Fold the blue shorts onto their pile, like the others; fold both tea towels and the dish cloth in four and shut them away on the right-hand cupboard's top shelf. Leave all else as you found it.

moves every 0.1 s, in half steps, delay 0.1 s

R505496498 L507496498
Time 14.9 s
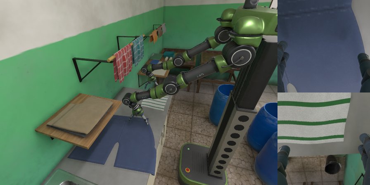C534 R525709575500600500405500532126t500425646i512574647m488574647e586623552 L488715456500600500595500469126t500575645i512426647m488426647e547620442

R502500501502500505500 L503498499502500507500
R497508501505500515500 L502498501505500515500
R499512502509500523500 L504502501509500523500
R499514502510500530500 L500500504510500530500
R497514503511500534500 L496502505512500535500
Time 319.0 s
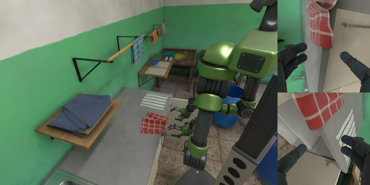C534 R567721480437558553463419545065t500458645i512541647m488540647e677673437 L553727438412536531534593489063t500540645i512461646m488461647e560669348

R501522496518468526500t500499500i500501500m500501500 L496510500507510515500t500502500
R499524497518466526500 L496512499505510515500i500499500m500499500
R499524497518466526500t500499500i500501500m500501500 L496510499505508515500t500502500i500498500m500498500
R499524497519466524500m500501500 L497510501505508515500
R499524497519468524500t500499500i500501500 L497510501507510515500
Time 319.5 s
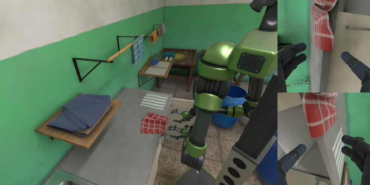C534 R566726479416537540471408525067t500457645i512541647m488541647e686671432 L552729438411524539523597491066t500542645i512459646m488459647e557669348

R499522497518468526500m500501500 L496510500507510515500t500501500
R499522497518468526500t500499500i500501500m500501500 L496512500507510515500t500502500i500498500m500499500
R499522497518468526500i500501500 L496512500507508515500
R498522499519470524500m500501500 L497510501506508513500t500501500i500499500m500499500
R499514502515478516500 L498506499503506508500
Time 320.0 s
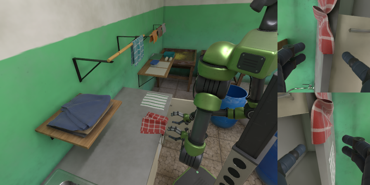C534 R565731478404515522486401507068t500457645i512542647m488542647e686671428 L551732439412512546510599495069t500544645i512457646m488458647e556669350

hold
hold
hold
hold
L502500501
R501500498
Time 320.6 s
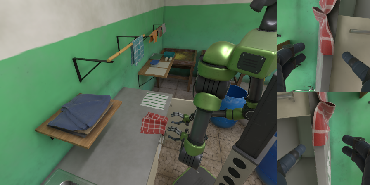C534 R565732479402509515491400501069t500456645i512542646m488543646e683672428 L551732439413509548508600496070t500544645i512457646m488458647e556669350

hold
hold
R501500498
hold
R501500498
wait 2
R490500498 L490500503
R479502499 L480502507
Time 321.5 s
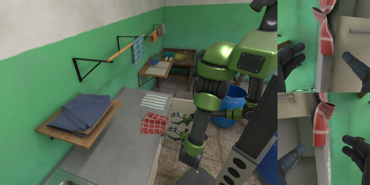C534 R565732478402509515491400501069t500456645i512542646m488543646e683672428 L551732439413509548508600496070t500544645i512457646m488458647e556669350

R472502500 L474502512501500503500
R471504502 L473504513
R470502501 L473504513
R470504501 L473502513
R471502504 L473502513
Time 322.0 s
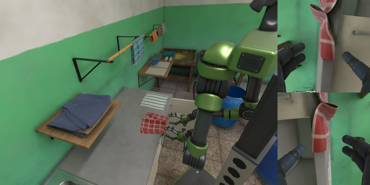C534 R559733479402509515491400501069t500456645i512542646m488543646e680673431 L545733442413508548507600496070t500544645i512457646m488458646e559669348

R471502504 L475502514
R471502504 L473502513
R471502502 L476502512
R480500501 L484500509
L492500503
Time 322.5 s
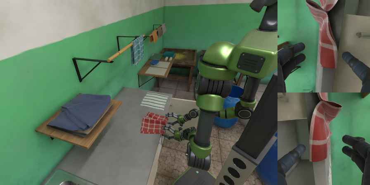C534 R552734479402509515491400501069t500456645i512542646m488543646e675674434 L539734445413508548507600496070t500544645i512457646m488458647e564669347

hold
Rt500501500
Rt500506500i500496500m500496500 Lt500494500i500505500m500505500
R503500499t500502500i500498500m500498500 Lt500497500i500502500m500502500
Rt500507500i500494500m500494500 Lt500491500i500507500m500507500
Rt500501500i500497500m500497500 Lt500498500i500503500m500502500
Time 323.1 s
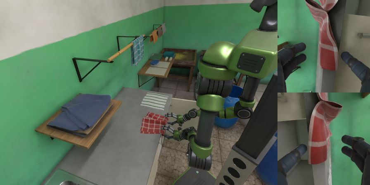C534 R551734479402509515491400501065t500459645i512541647m488541647e674674435 L538734445413508548507600496066t500542645i512459646m488459647e565669347

Rt500506500i500496500m500496500 L503498499t500494500i500505500m500505500
R503498499t500502500i500497500m500497500 Lt500499500m500502500
Rt500505500i500496500m500496500 Lt500495500i500503500m500504500
Rt500512498i500490499m500490499 Lt500501500i500501500m500501500
Rt500499500i500499500m500499500 Lt500501500
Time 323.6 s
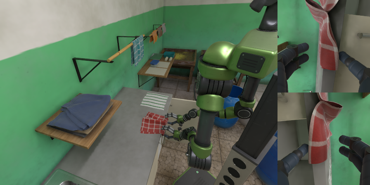C534 R552734479402509515491400501054t500464646i512536647m488536647e674674435 L539734445413508548507600496054t500536645i512465646m488464647e565669347

Rt500501500i500499500m500499500 Lt500498500i500501500m500501500
Rt500496501 L502498501t500491498i500506499m500506499
Lt500497500i500503500m500503500
Lt500489498i500509499m500510499
R503498499t500503500i500498500m500498500 L503500499t500500501i500500501m500501500
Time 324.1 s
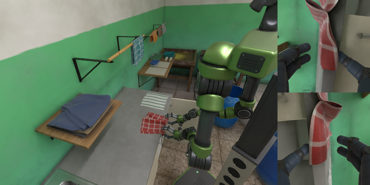C534 R552734479402509515491400501049t500467645i512533646m488533646e674674435 L539734445413508548507600496045t500530645i512468646m488469646e565669347

Rt500510498i500493499m500493499 Lt500494499i500504499m500504499
Rt500504499i500497500m500497500 Lt500504501i500499501m500498501
Rt500512497i500491498m500491498
Rt500500501i500500501m500500501 Lt500500501i500500501m500500501
Rt500505500i500496500m500496500 L503498499t500493499i500504499m500505499
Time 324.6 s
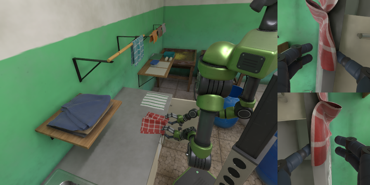C534 R552733479402509515491400501037t500474644i512528646m488528646e674674435 L539734445413508548507600496041t500529645i512471647m488471647e565669347

Rt500497502i500499501m500499501 Lt500499500i500501500m500501500
R503498499t500504499i500496499m500496499 Lt500493498i500508498m500507498
Rt500511497i500491498m500491498 Lt500501500i500503500m500502500
Rt500498500i500500501m500500501 Lt500494499i500504499m500504499
Ri500502501m500502501 Lt500488496i500508498m500509498
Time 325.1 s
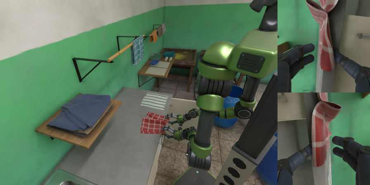C534 R552733479402509515491400501026t500479644i512523645m488523645e674674435 L539733445413508548507600496031t500523644i512476646m488476646e565669347

Rt500492502 Lt500498500i500501500m500501500
Rt500501501i500499500m500499500 Lt500495499i500506499m500506499
Rt500509498i500493498m500494498 Lt500504502i500498501m500498501
Rt500502500i500497500m500497500 Lt500496500i500503500m500503500
Rt500509497i500491498m500491498 Lt500506503i500497502m500497502
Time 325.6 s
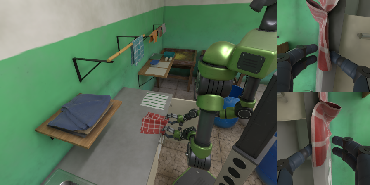C534 R552733479402509515491400501030t500476645i512523646m488523646e674674435 L539733445413508548507600496020t500518643i512480645m488481645e565669347

Rt500498501i500501501m500501501 L503498499t500502501i500499501m500499501
Rt500506498i500496499m500496499 Lt500495498i500504499m500504499
R501498498t500496502i500502501m500502501 Lt500497500i500502500m500502500
Rt500504499i500496499m500496499 Lt500492498i500506499m500506499
Rt500499502i500499501m500499501 Lt500503502i500498501m500498501
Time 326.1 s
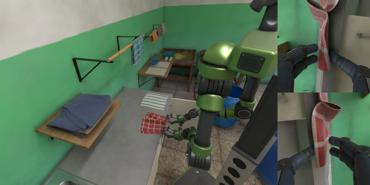C534 R552733479402509515491400501017t500483644i512517645m488518645e674674435 L539733445413508548507600496017t500516644i512482645m488482645e564669347

Rt500503500i500498500m500498500 Lt500494498i500506499m500506499
R503498499t500511496i500492497m500492497 Lt500487494i500511496m500511496
Rt500502500i500498500m500498500 Lt500484492i500514495m500514495
Rt500506498i500495499m500495499 Lt500485493i500513495m500514495
Rt500498503i500500502m500500502 Lt500488495i500511496
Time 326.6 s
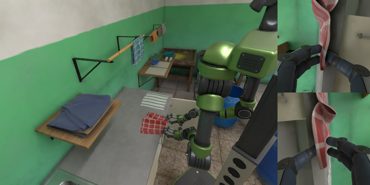C534 R552733479402509515491400501005t500489642i512512644m488512644e674674435 L539733445413508548507600496000t500507640i512490643m488489644e564669347

Rt500500503i500499502m500499502 Lm500511496
Rt500500502i500499501m500499501 Lm500512495
Rt500503501i500496501m500497501 Lt500487494i500511496m500513495
Rt500505500i500495500m500495500 Li500512496
Rt500505500i500495500
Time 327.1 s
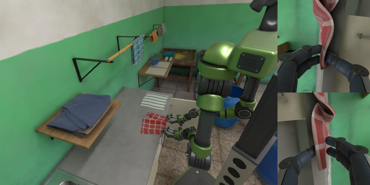C534 R552733479402509515491400501005t500489646i512511646m488511646e674674435 L539733445413508548507600496000t500506641i512490644m488490644e564669347

Rt500505500i500495500m500495500 Lm500514494
Rt500506500i500494500m500494500 Lt500486493i500512495
Rt500507499i500493499
Rt500502499i500492499m500492499 Li500513495
Rt500508496i500493497m500493497
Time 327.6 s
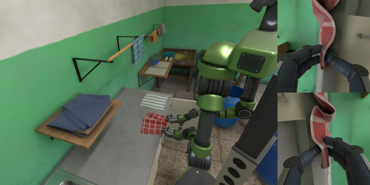C534 R552733479402509515491400501000t500493647i512507648m488508648e674674435 L539733445413508548507600496000t500506642i512491644m488490645e564669347

Rt500514493i500489494m500488494
Rt500517492i500488494m500488494
Rt500516493
Ri500488495
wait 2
R502490501 L501488498499500497500
R503480503499500497500 L500478494
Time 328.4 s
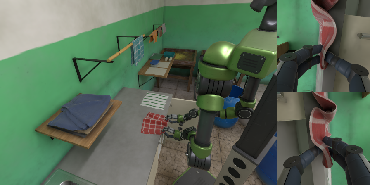C534 R552733479402509515491400501000t500493647i512506648m488507648e674674435 L539733445413508548507600496000t500506642i512491645m488490645e564669347

R504470506497502497500 L499468491500500496500
R503464508498502495500t500515493 L497466490500502496500i500513494m500514494
R505460510498502495500t500516492i500487494m500487494 L497462490498502493500
R504460512498502495500 L496460488498502493500
R505458515497502492500t500517492i500486494m500486494 L494458487498500493500
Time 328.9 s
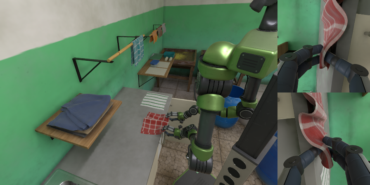C534 R553726481402513516488401503000t500494647i512506648m488507648e676673433 L539727444413512549511599495000t500506642i512491645m488490645e564667342

R502458518497502492500 L490456486498500493500
R501454520497502490500t500518491 L489454485497500490500
R499454521495502490500i500485493 L487454484497502490500
R499452521495502490500m500485493 L484452485497502490500
R496452522495502490500t500519490 L483452489497502490500
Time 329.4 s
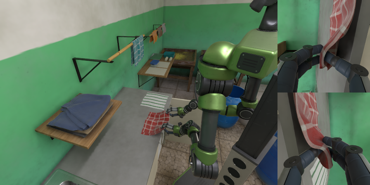C534 R553718484403519517482402506000t500494647i512506648m488507648e676673433 L537718441415519549517598493000t500506642i512491645m488490645e565664334

R493450519495502490500i500484493 L479450492496502488500
R488450519493502489500t500520490m500484493 L477450498496504488500
R485448518494504487500t500520489i500484492m500484492 L476448502496504488500
R485450518494504487500i500483492 L475450503496504488500
R483450517496504488500t500523487i500481490m500482491 L474450505496504488500
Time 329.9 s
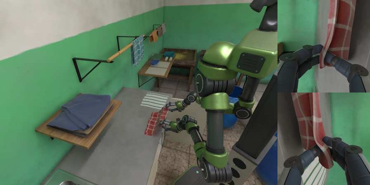C534 R551707489406529518472404511000t500494647i512506648m488507648e672674435 L532707440418529550527596489000t500506642i512491645m488490645e574661328

R481452516496504488500t500525486i500480490m500480490 L472452506496502488500
R481452516496504488500t500526484i500478488m500479489 L471454508495502490500m500514494
R481454516495504490500 L469454508495502490500
R481456516495504490500 L469456509495504490500
R481456516495506490500 L469458509495504490500t500485493
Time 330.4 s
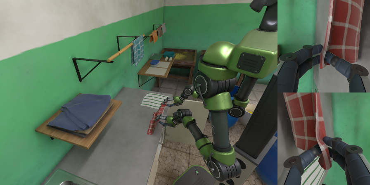C534 R547697492409538519465408515000t500494646i512506648m488506648e664674440 L525696442423537552535593486000t500506642i512491645m488491645e585662332

R481458516495506490500 L469460509495504490500
R481460516497506490500 L468462511495504492500
R484464515497506490500 L468464511495506492500t500485492i500514494
R484466515497508490500 L470466512495506492500m500515493
R486468514497508492500 L470468510495504492500
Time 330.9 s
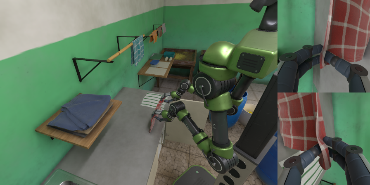C534 R542689495413544521459411519000t500494646i512506648m488506648e655674445 L519689445428544554541590482000t500506642i512491645m488491645e590667343

R484468513498508493500 L473470509494504493500
R487470512498506493500 L473472509496504494500
R488472510498506493500 L474472507496504494500
R489474511498506495500 L476474506496504494500
R492478510498506495500 L479478505
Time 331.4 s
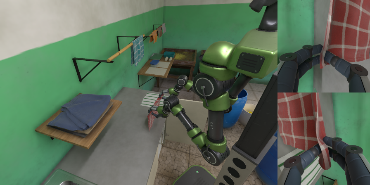C534 R538682497417550524455414524000t500494646i512506648m488506648e647672449 L513682449433550556545586477000t500506642i512491645m488491645e588671355

R495486509 L487486501497502497500
hold
hold
L500500496
hold
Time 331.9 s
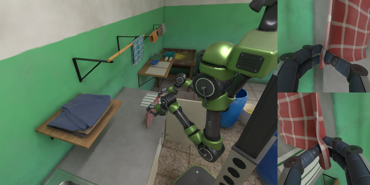C534 R537680498418552525454415526000t500494646i512506648m488506648e643671451 L511679450436551557546585475000t500506642i512491645m488491645e586672360

R505500504
hold
hold
hold
hold
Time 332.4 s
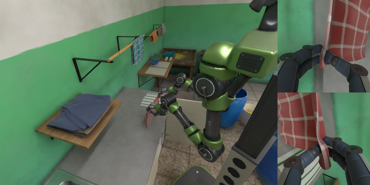C534 R537680498418552525454415526000t500494646i512506648m488506648e643671451 L511679450436551557546585475000t500506642i512491645m488491645e586672360

hold
hold
hold
hold
hold
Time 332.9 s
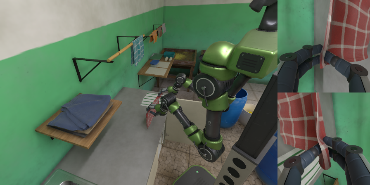C534 R537680498418552525454415526000t500494646i512506648m488506648e643671451 L511679450436551557546585475000t500506642i512491645m488491645e586672360

hold
hold
hold
hold
hold
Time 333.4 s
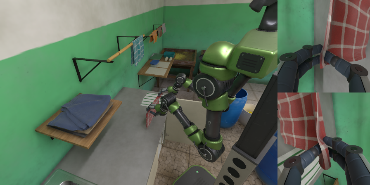C534 R537680498418552525454415526000t500494646i512506648m488506648e643671451 L511679450436551557546585475000t500506642i512491645m488491645e586672360

hold
hold
hold
hold
hold
hold
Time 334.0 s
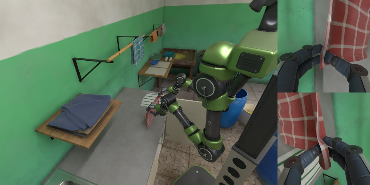C534 R537680498418552525454415526000t500494646i512506648m488506648e643671451 L511679450436551557546585475000t500506642i512491645m488491645e586672360

hold
hold
R507500503500506500500 L496500505499504502500
R510500502500512500500 L492500514499510502500
R514500503502518501500 L487502523499514502500
R518500505503522503500 L486502527501518503500
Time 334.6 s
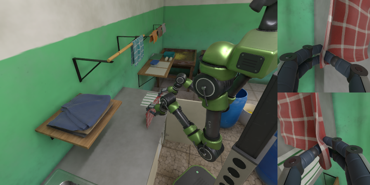C534 R537680498419552527454415527000t500494646i512506648m488506648e644672451 L510679451437551558545585474000t500506642i512491645m488491645e585672361

R519500505504524506500 L482502530502522505500
R520500503504524506500 L484502530502524505500
R520502503505524504500 L483500532502522505500
R518500503505524504500 L484500530502522505500
R518502503505522504500 L485500528502520505500
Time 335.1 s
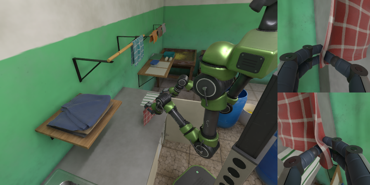C534 R541679499423550540461414532000t500494646i512506648m488506647e648673448 L507680458445549568538587469000t500506642i512491645m488491645e582673367

R515500501505518504500 L486500525503518503500
R510500502503512503500
L495500507
hold
hold
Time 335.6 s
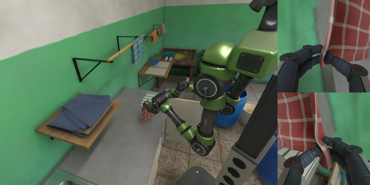C534 R543679500428546551468412534000t500494646i512506648m488506647e650673446 L504679463453546575532588466000t500506642i512491645m488491645e579674370

hold
hold
R504494500e502492501 L501494498e500492500
R504478500e502476501 L501478498e500476500
R504458500e500460500 L501458498e499460502
